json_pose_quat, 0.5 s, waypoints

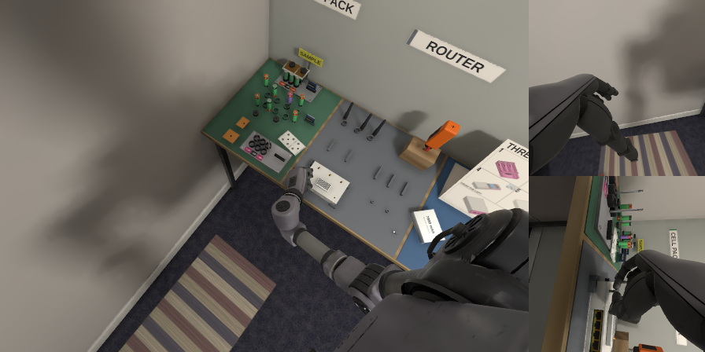R 343 -378 40, -23 -75 -62, 90 -41 16, 0, tips 15 35 108, 21 54 109, 5 43 71, -11 40 63, -27 38 57. L 195 293 218, 22 -20 -96, -89 -45 -11, 96, tips 15 12 123, 26 -105 124, 5 -106 125, -16 -106 122, -40 -102 103. Base. Camera 202 -37 909, 27 -24 -93, -66 -75 0
{"right": {"position": [0.343, -0.378, 0.040], "rotation": [0.294, 0.774, 0.457, -0.324], "gripper": 0.000, "thumb": [0.015, 0.035, 0.108], "index": [0.021, 0.054, 0.109], "middle": [0.005, 0.043, 0.071], "ring": [-0.011, 0.040, 0.063], "little": [-0.027, 0.038, 0.057]}, "left": {"position": [0.195, 0.293, 0.218], "rotation": [0.027, 0.838, -0.525, 0.147], "gripper": 0.096, "thumb": [0.015, 0.012, 0.123], "index": [0.026, -0.105, 0.124], "middle": [0.005, -0.106, 0.125], "ring": [-0.016, -0.106, 0.122], "little": [-0.040, -0.102, 0.103]}, "base": [0.000, 0.000, 0.000]}

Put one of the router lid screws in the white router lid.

{"right": {"position": [0.342, -0.376, 0.039], "rotation": [0.294, 0.775, 0.458, -0.322], "thumb": [0.016, 0.036, 0.108], "index": [0.022, 0.052, 0.110], "ring": [-0.011, 0.040, 0.064]}}
